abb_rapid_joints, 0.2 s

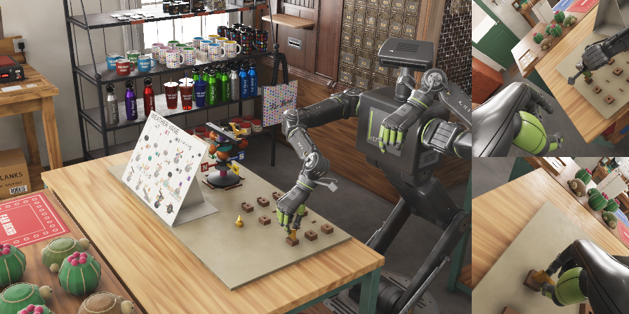R joints 88 0 -95 68 55 -74 76, 587 81 60, 0 -1 -100, 100 0 0, 1, tips 15 34 124, 16 58 126, 7 43 74, -10 40 66, -21 39 60. L joints 122 66 -70 119 100 -100 47, 364 252 355, 0 -1 -100, -99 17 0, 21, tips 15 -22 124, 15 -72 126, 6 -43 74, -10 -40 66, -21 -39 59. Torso joints 357. Base. Camera 1553 1208 1008, -50 -75 -42, -83 56 0
T_ROB_R: MoveAbsJ [88.4,-0.2,-95.1,68.5,54.5,-73.5,75.6], vmax, fine, tool0;
T_ROB_R: g_MoveTo 1.1;
T_ROB_R: Set_thumb [15.3,34.5,124.4];
T_ROB_R: Set_index [16.3,57.7,125.9];
T_ROB_R: Set_middle [6.7,43.4,73.9];
T_ROB_R: Set_ring [-10.0,39.9,66.1];
T_ROB_R: Set_little [-21.0,38.8,59.9];
T_ROB_L: MoveAbsJ [122.3,65.7,-69.8,119.0,100.2,-99.9,47.4], vmax, fine, tool0;
T_ROB_L: g_MoveTo 20.6;
T_ROB_L: Set_thumb [15.0,-22.0,124.4];
T_ROB_L: Set_index [15.4,-72.2,125.7];
T_ROB_L: Set_middle [6.1,-43.1,74.2];
T_ROB_L: Set_ring [-10.2,-40.2,66.0];
T_ROB_L: Set_little [-21.1,-39.1,59.5];
Set_torso [356.6];
Set_base [0.0,0.0,0.0];

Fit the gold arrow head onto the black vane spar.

T_ROB_R: MoveAbsJ [87.8,-0.2,-95.4,68.4,53.9,-73.0,75.8], vmax, fine, tool0;
T_ROB_R: g_MoveTo 0.3;
T_ROB_R: Set_thumb [14.8,38.4,124.4];
T_ROB_R: Set_index [16.8,51.8,125.5];
T_ROB_R: Set_middle [6.6,43.2,73.3];
T_ROB_R: Set_ring [-10.0,40.3,65.8];
T_ROB_R: Set_little [-20.7,38.9,60.0];
T_ROB_L: g_MoveTo 20.7;
T_ROB_L: Set_thumb [15.1,-21.9,124.5];
T_ROB_L: Set_index [15.3,-72.3,125.6];
T_ROB_L: Set_middle [6.1,-43.1,74.3];
T_ROB_L: Set_ring [-10.2,-40.3,66.0];
T_ROB_L: Set_little [-20.8,-39.0,59.5];
Set_base [0.1,-0.2,0.0];
